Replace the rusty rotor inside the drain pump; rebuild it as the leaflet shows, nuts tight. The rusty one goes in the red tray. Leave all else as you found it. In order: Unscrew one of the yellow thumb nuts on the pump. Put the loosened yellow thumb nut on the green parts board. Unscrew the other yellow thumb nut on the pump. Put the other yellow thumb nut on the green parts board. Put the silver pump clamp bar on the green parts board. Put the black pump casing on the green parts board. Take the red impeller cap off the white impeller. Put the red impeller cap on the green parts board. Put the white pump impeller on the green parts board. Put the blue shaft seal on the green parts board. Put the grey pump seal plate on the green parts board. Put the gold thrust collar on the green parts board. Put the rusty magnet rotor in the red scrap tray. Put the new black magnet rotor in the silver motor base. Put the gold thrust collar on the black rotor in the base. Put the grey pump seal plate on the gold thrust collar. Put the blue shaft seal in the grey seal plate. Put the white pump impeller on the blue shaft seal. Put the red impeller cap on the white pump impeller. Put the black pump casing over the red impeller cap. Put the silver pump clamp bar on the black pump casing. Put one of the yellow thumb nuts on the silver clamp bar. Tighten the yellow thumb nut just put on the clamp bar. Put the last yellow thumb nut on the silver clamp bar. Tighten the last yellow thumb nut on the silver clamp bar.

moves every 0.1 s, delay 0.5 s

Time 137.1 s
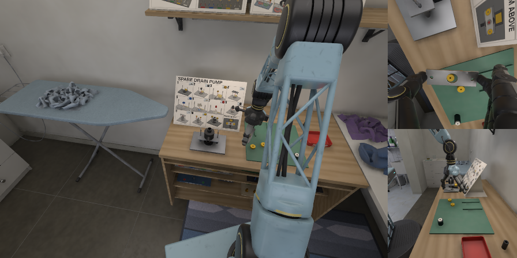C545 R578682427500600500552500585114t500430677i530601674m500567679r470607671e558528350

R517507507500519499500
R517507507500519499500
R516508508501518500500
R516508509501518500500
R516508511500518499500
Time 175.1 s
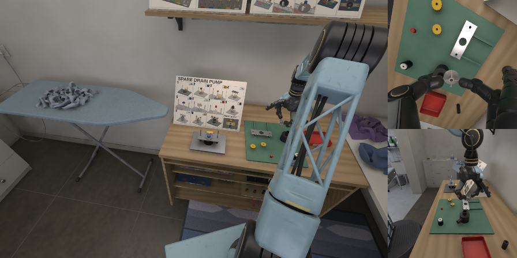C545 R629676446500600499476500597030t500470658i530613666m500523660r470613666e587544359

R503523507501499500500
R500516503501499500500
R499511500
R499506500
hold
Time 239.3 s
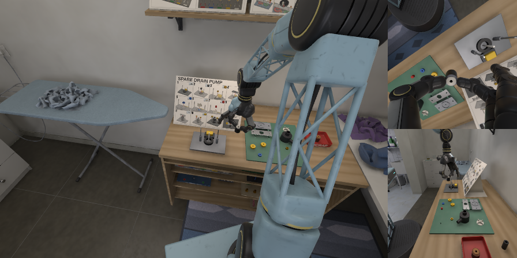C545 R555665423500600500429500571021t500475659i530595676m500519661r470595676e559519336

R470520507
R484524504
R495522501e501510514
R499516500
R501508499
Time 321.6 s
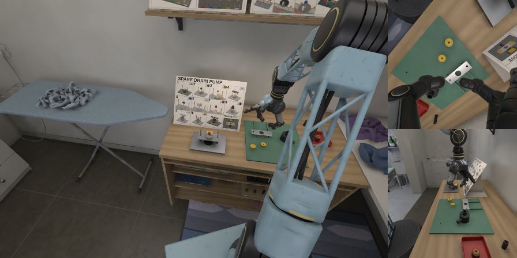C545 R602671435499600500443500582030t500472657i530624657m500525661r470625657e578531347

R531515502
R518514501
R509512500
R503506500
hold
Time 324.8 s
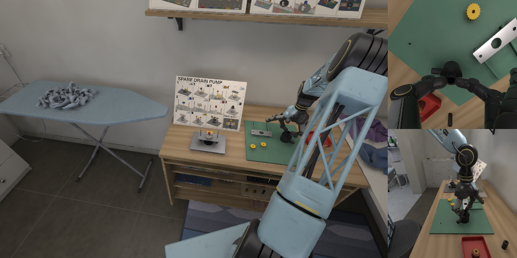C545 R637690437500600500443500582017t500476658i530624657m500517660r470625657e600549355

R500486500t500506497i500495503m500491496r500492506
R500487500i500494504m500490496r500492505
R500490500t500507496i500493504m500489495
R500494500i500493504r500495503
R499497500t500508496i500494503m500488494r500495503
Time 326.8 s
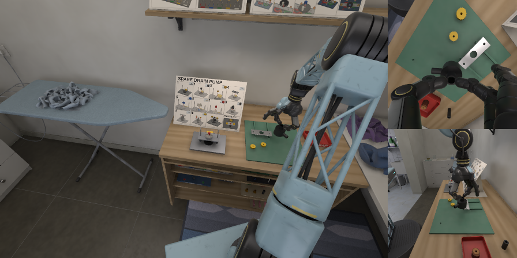C545 R623676436500600500451500587015t500478658i530596675m500516660r470595675e587536350

R450487498500510501500
R450487497499510500500
R450488498499510500500
R450488498500510500500
R450488498500510501500
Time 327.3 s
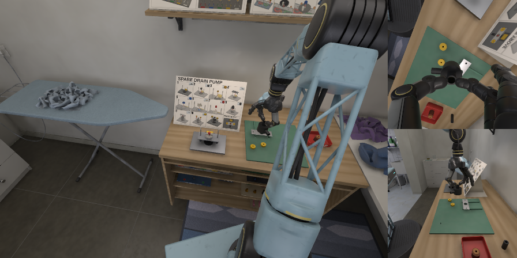C545 R594667435501600500469500595015t500478658i530596675m500516661r470595675e571527346

R449489497500510501500
R449491497500509500500
R449491497500509500500e481496495
R449493498499509500500
R451497498499508501500
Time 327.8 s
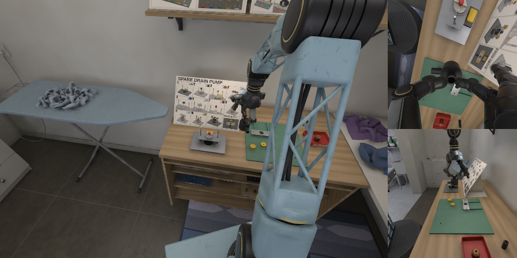C545 R567660434501600500488500599015t500477658i530596675m500516661r470595675e557522342

R455503498500507501500
R463508498500506500500
R477517499500504500500
R490524500500502501500
R499522499500501501500
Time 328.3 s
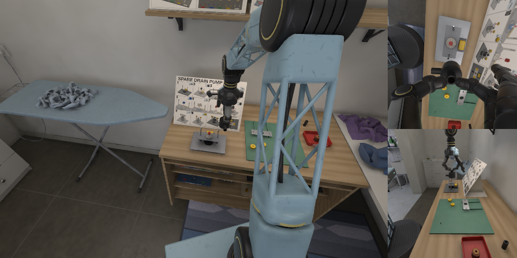C545 R540655432500600500506500600015t500477658i530596675m500516661r470595675e545519339

R501515500
R500508500
hold
hold
hold
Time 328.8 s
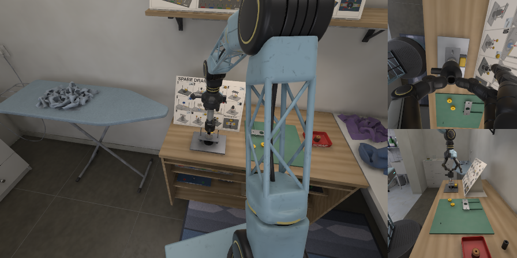C545 R523662431500600499515501599015t500477658i530596675m500516661r470595675e538521342

R500506500
R500512500
R500516500
R500517501
R500514501
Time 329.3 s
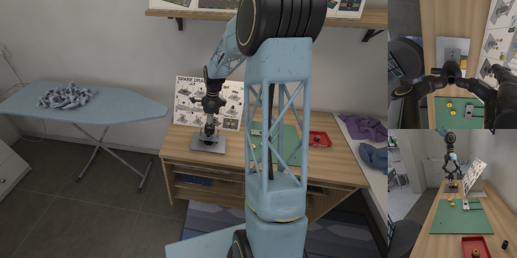C545 R523666432500600500516500599016t500477658i530596675m500516661r470595675e538523344

R500510500
R500507499
R500505499
R500504499
R500504499
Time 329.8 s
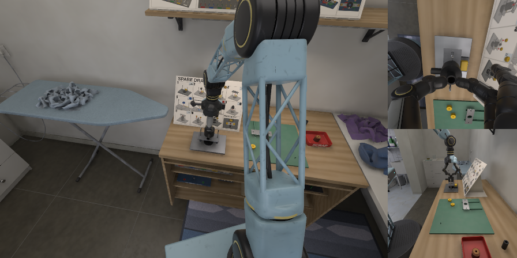C545 R523672432500600499516501599016t500477658i530596675m500516661r470595675e537525348

hold
hold
hold
hold
R500499500t500505498m500493497
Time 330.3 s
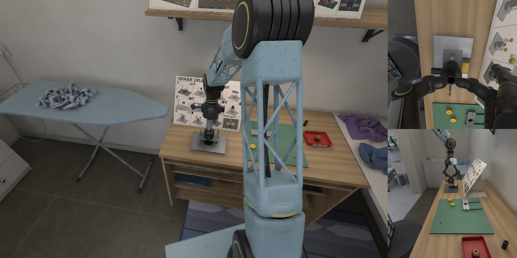C545 R523676432500600500516500599016t500477659i530596675m500516661r470595675e537527350

R500498500t500500499m500499500
Rt500499500m500501500
hold
Rt500498500m500502500
R500499500t500497500i500510495m500505500r500510495
R500493500t500494500i500516491m500508500r500519489
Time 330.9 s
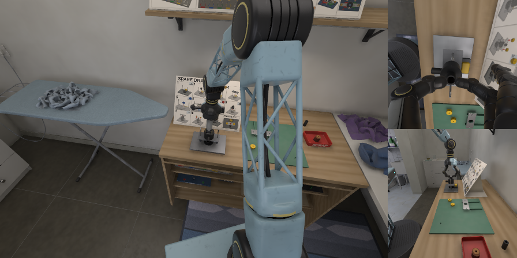C545 R523677431500600500516500599016t500477659i530596675m500516661r470595675e537527350

R500486500t500492500i500517490m500510499
R501477500t500490501i500515490m500511499r500514491
R503473500500502500500t500489503i500511492m500511500r500509494
R512475502500509500500t500489508i500509493m500512506r500508495
R523483504500514500500t500490512i500507495m500511511r500507495
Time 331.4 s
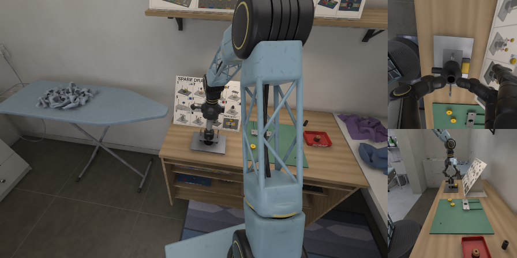C545 R523676431500600500516500599021t500475658i530600673m500519661r470600673e537527350

R532493506500517500500t500488514m500512515r500505496
R537501507500518500500t500488510i500502498
R538506508500519500500t500488506m500510507
R538508508500519499500t500489502i500501499m500510503
R536509507500519499500t500489500i500503497m500512501
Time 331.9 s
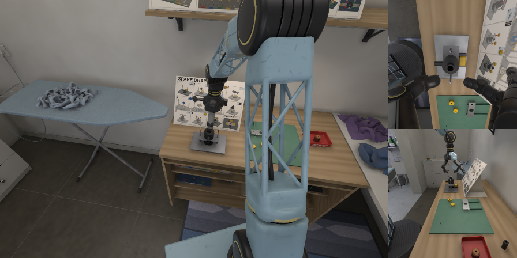C545 R527664432500600500524500597053t500460663i530621660m500536664r470621660e538522344

R535510506500518500500t500489499i500503497m500512500
R536511506500518500500t500489499i500505496m500512500
R535511507500519500500t500489499m500512500
R534511507500519499500t500489500i500505496m500511500
R534512506500518499500t500488500i500503497m500510500
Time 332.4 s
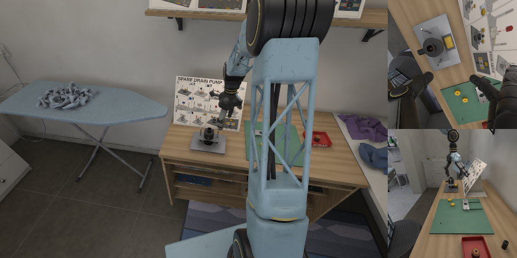C545 R544665436500600500553500585084t500444677i530620661m500551678r470624657e542524345

R535512506501518500500t500492500i500501499m500507500
R534512506501519500500t500497500
R534513506500519500500e512512513
R534513507500518499500e513513513
R535514507500518499500e512514514
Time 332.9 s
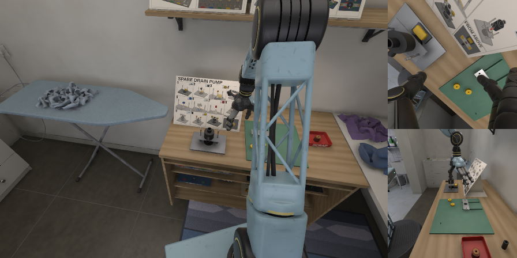C545 R565671439500600499581500559122t500426676i530624658m500571678r470624657e546528352

R535514506501518500500e511515514
R535516506501518500500e511516515
R535516507501518499500e511517515
R532517506500517499500
R526517505500515500500
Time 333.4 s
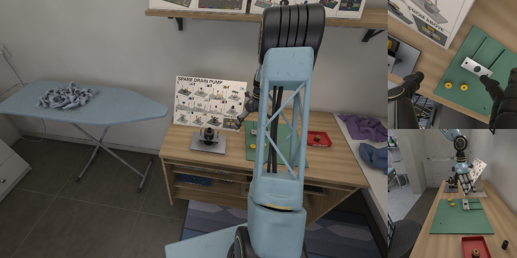C545 R583678443500600499596500528132t500421676i530625657m500576678r470624657e552535359

R518515503501511500500
R511511501501508499500
R504506500500504499500
hold
hold
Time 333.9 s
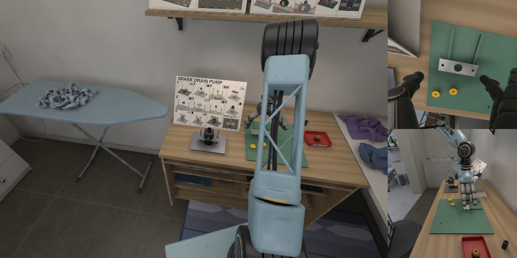C545 R601687446500600499600500495132t500421676i530625657m500576678r470624657e558544367

hold
hold
hold
R499506501500501500500
R498512501
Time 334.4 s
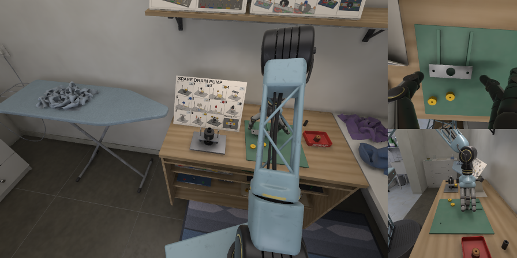C545 R605691447500600500599500485132t500421676i530625657m500576678r470624657e560548371

R498516501
R498515500
R499513500
R500510500
R500505500
hold
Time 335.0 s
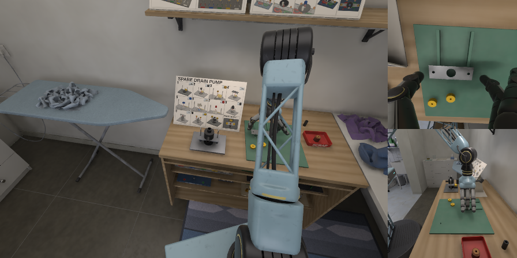C545 R605694447500600500599500484132t500421676i530625657m500576678r470624657e560550372

hold
hold
hold
R501500499
R501501499
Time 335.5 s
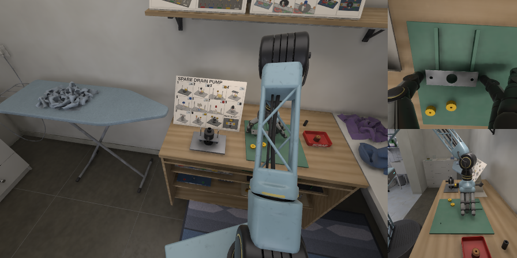C545 R604700447500600500599500484132t500421676i530625657m500576678r470624657e560553374

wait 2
Rt500504500m500497500
Rt500508500m500493500
Rt500511500m500490500
Rt500502501m500496501
Rt500507502i500496503m500487502r500497502
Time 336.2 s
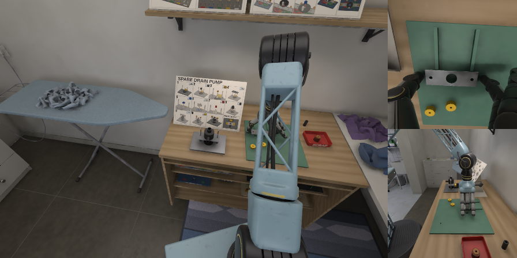C545 R605700447500600500599500484132t500421676i530625657m500576678r470624657e560553374

Rt500513502i500493506m500478502r500493506
Rt500516501i500493506m500475501r500493506
Rt500515500i500492506m500476500r500492506
R499500500t500515500i500492506m500475500r500492506
R499497500i500492506r500492506
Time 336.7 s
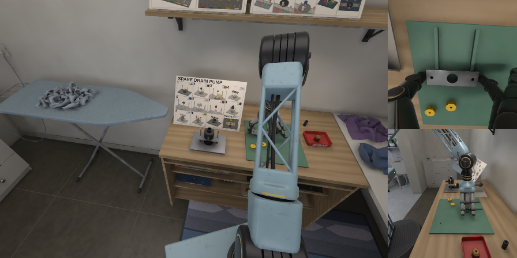C545 R605700447500600500599500484120t500427676i530625657m500570678r470624657e560553374

R500492500i500492505r500492505
R500487500i500492505r500493505
R500486500i500493504
R500487500i500492504r500496502
R500491500r500501499
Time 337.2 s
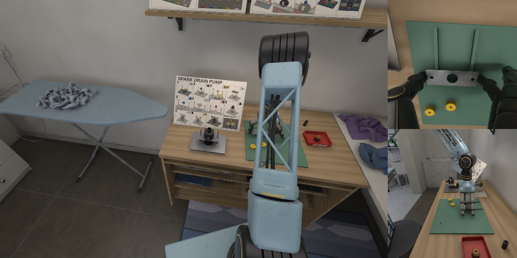C545 R605700447500600500599500484114t500430676i530613666m500567679r470613667e560553374

R500496500i500494503
Ri500495502r500498501
hold
hold
R500499497500499500500
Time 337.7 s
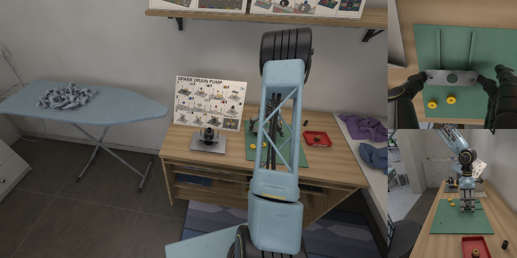C545 R605694447500600500599500484114t500430676i530603673m500567679r470605672e560550372

R499498493500496500500m500476500r500498501
R496496488500491500500
R494495484500487500500
R492494481500484500500m500477500r500498501
R490492481500482500500
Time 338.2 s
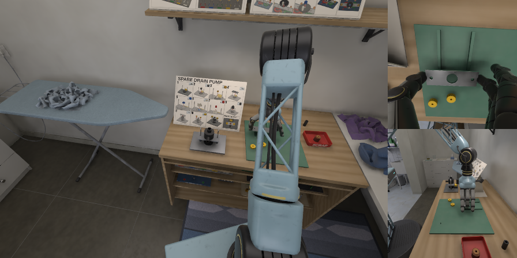C545 R605693447500600500599500485114t500430676i530595676m500567679r470602673e559549372

R488492482500481501500
R487492484500481501500
R486493486500481500500
R484492488499481500500
R483492490499481500500
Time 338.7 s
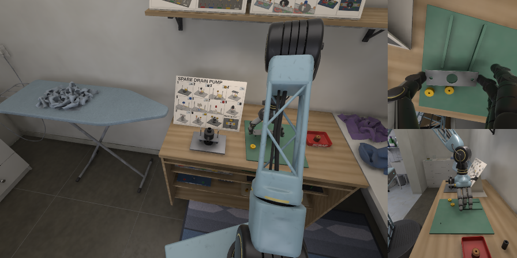C545 R602691439500600500600500506114t500429676i530595676m500567679r470600674e560544367

R483493491499482500500
R482492493500482501500
R482492494500481501500
R483493495500481500500
R482493495499481500500
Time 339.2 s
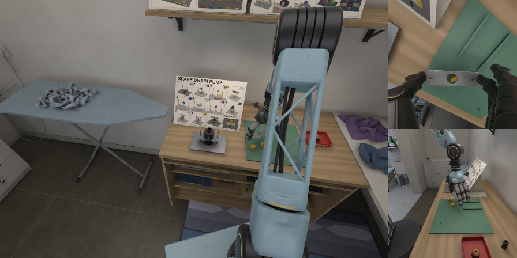C545 R594687432500600500591500541114t500429676i530595676m500567679r470600675e561536359

R481493496499482501500
R482493497500482501500
R482493498500481500500
R481493499500481500500
R481493499500482500500
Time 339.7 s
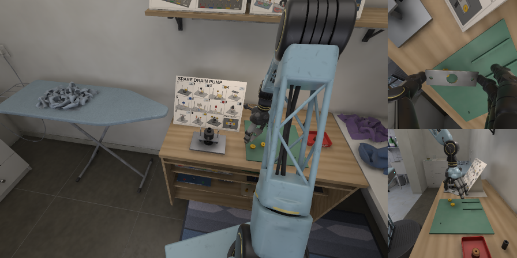C545 R585683428500600500571500570114t500429676i530595676m500567679r470600675e559530353

R482493499500481500500
R481493500500481501500
R481494501500481501500
R481494501500482500500
R480493501500482500500
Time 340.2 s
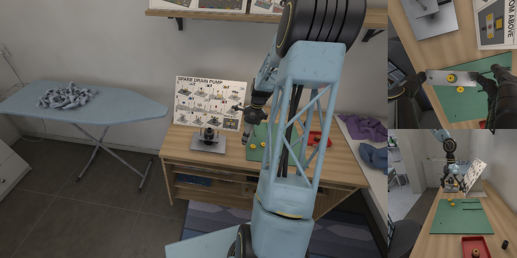C545 R575679427500600500543500591114t500429676i530595676m500567679r470600675e559527349

R479493501499481500500
R481493501499481500500
R480494502500481501500
R481494502500481501500
R481494502500481500500
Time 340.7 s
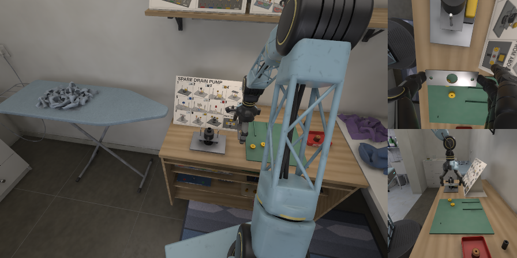C545 R564676427500600500508500600114t500429676i530595676m500567679r470600675e557525346

R480494502500482500500
R480494502500482500500e502499498
R480494502500481500500
R481494502500481501500
R480494502500481501500
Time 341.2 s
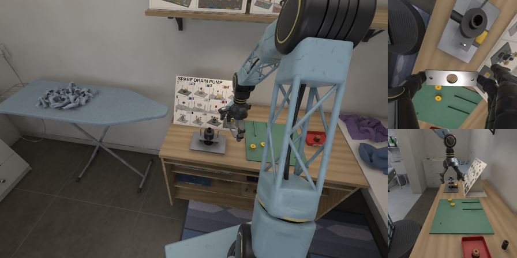C545 R554673428500600500473500596114t500429676i530595676m500567679r470600675e557524345

R481495502500482500500
R480495502500482500500
R480495502500481500500
R481495501500481500500
R480497501500481501500
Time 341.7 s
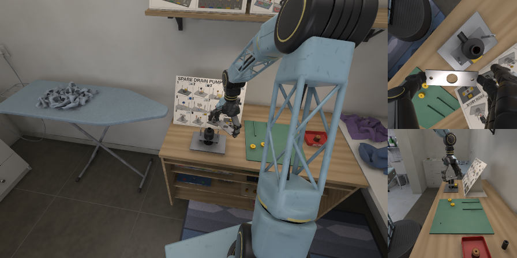C545 R544670429500600500444500583114t500429676i530595676m500567679r470600675e557523344

R480497502500481501500
R482498502500482500500t500517502r500498500
R483500502500482500500
R486504501500482500500r500498501
R491507501500484500500r500497501
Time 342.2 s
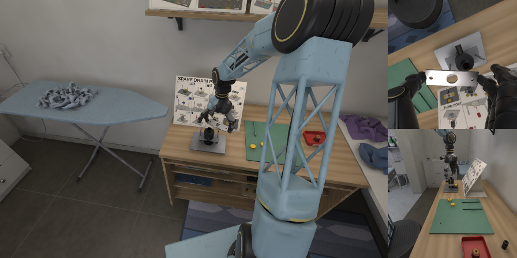C545 R533667430500600500417500555114t500429676i530595676m500567679r470600675e556524345

R495511500500490501500
R498513500
R500509500
hold
hold
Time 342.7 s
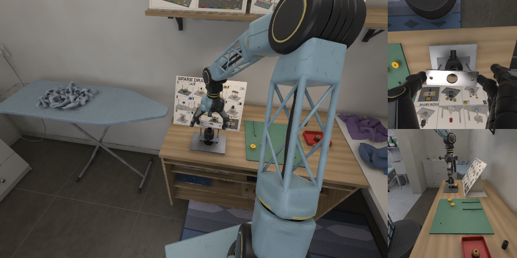C545 R524668431500600500403500524114t500430676i530595676m500567678r470597675e556525347

R501501499
R501503499
R501503499
R500503500
R500503500
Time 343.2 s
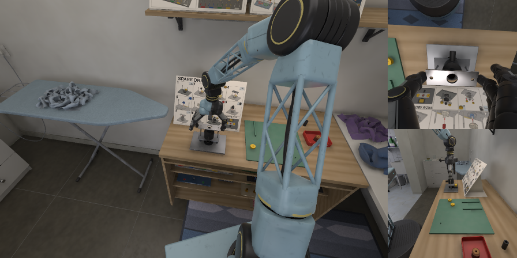C545 R523672431500600500402500518114t500430676i530595676m500567678r470594676e557528350

R500503500
R500503500
R500502500
R500501500
R500500500
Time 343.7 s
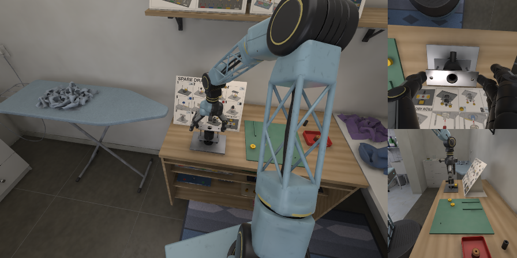C545 R523673431499600500402500518114t500430676i530595676m500567678r470594676e557528350

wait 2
R500503500
R500507500
R500508500
R500507500
R500506499
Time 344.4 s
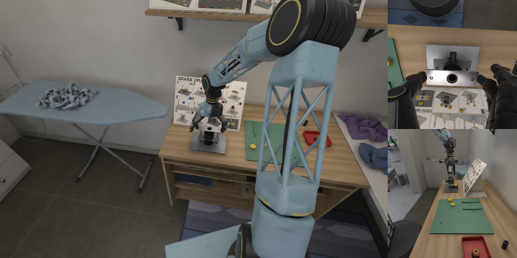C545 R523675431499600500402500518114t500430676i530595676m500567678r470594676e556529351

R500506500
hold
hold
hold
hold
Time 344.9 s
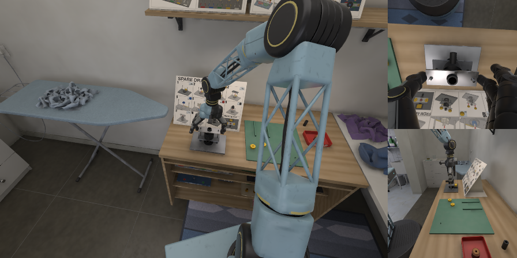C545 R523678431500600500402500518114t500430676i530595676m500567678r470594676e556530353

hold
Rt500514501m500478500
Rt500512502i500503499m500482501r500504499
Rt500501503i500512494m500495503r500512494
Rt500488502i500520489m500512502r500517491
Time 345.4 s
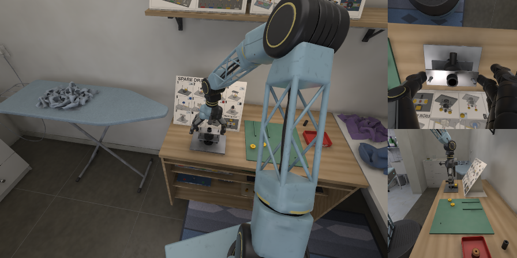C545 R523679431499600500402500518114t500430676i530595676m500567678r470594676e556531354

Rt500484500i500521487m500519500r500516490
Rt500482498i500516489m500516499r500516489
Ri500510492m500513498r500514489
Rt500493498i500506495
Rm500504499
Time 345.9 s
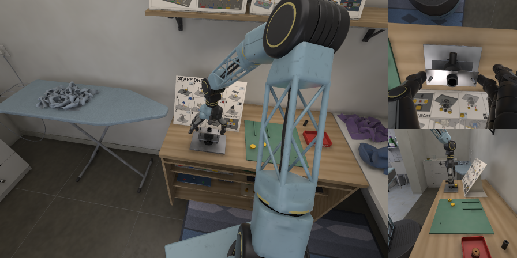C545 R523679431499600500402500518117t500428678i530602673m500568680r470602673e556531354

Rt500500499m500500499
R500498499t500504500i500502498m500496500
R500494499t500507500m500493500
R500490500t500509500m500491500
R500487500t500510500m500490500
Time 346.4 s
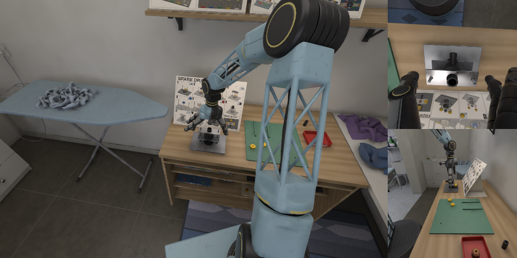C545 R523679431499600500402500518152t500408676i530623659m500590678r470623658e556531354

R501483500t500510500m500490500
R501480500500501499500t500508500m500489500
R505481500500504499500t500506499m500490499
R510484499500507500500t500505499m500489499
R518488497500509500500t500506500m500490500
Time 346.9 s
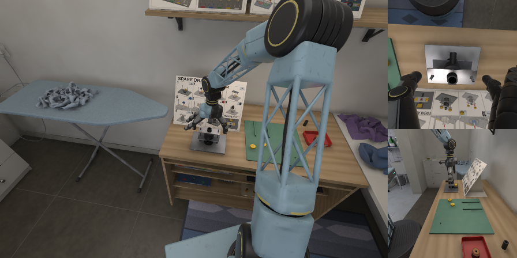C545 R523676431499600500402500518141t500417676i530623659m500581679r470624657e556529352

R524493496500510500500t500508500m500489500
R527499496500511500500t500509500m500489500
R529502495500512500500t500509500m500488500
R528504495500512500500t500509500m500489500
R527505496500511500500t500509500m500489500
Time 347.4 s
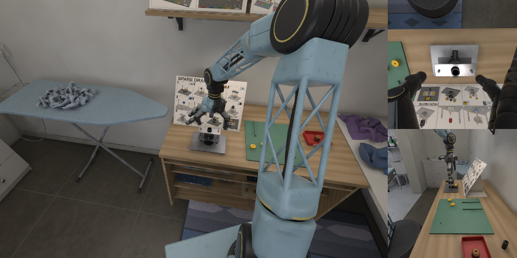C545 R527667430500600500403500525113t500428676i530622659m500564678r470624657e556525347

R527506496499511500500t500509500m500489500
R526506495499511500500t500509500m500488500
R526507495500512500500t500509500m500488500
R526508496500512500500t500510500m500495500
R525508496500512499500t500511500m500495500
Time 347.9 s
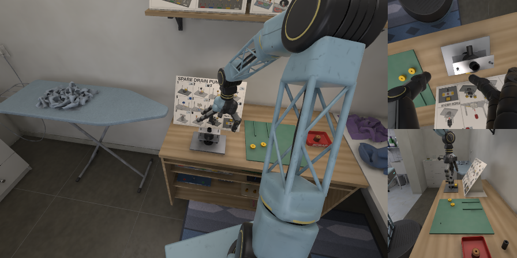C545 R541667428500600500411500545085t500439676i530622659m500548678r470624657e560523342

R525508496500511499500t500511500m500496500e509502500
R525508496500511500500t500512500
R527509495500512500500t500512500
R525510496500512500500t500503499i500501498m500494499r500499501
R524511496500511500500t500501499i500502498m500499500r500501500
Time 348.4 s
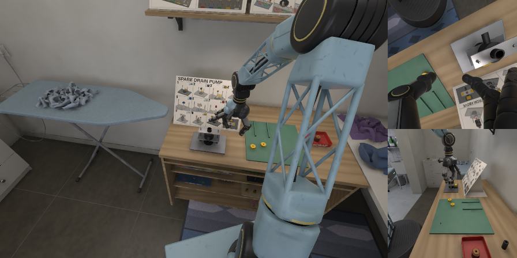C545 R555671426499600500423500563058t500452676i530622659m500533678r470624657e563523342

R525512496500511500500t500503499m500501500
R525513495500512499500t500505499i500503497m500496499r500499501
R523513496500511499500t500500501i500504496m500502500r500499500
R522514496500510500500t500502501
R519515497500509500500m500503501r500503497
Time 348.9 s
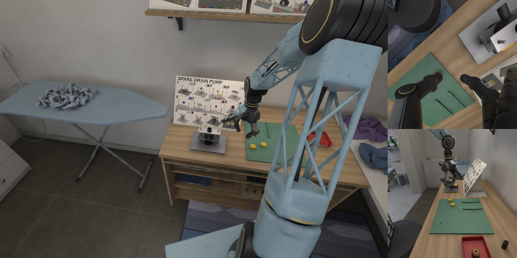C545 R569676424499600500438500579039t500465676i530621660m500527678r470624657e568524342

R515515497501508500500t500502500
R509514499501507499500r500505496
R506512499500505499500r500505496
R503509500500504500500r500503497
R502507499r500500499
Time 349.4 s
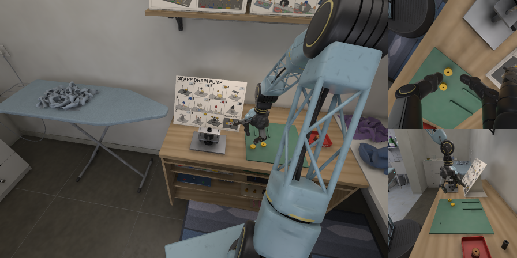C545 R581683421499600499455500589038t500467676i530620661m500529678r470620661e572527345

R501504499500501500500r500501499
Rr500503497
Rr500503497
Rr500504497
R500500500
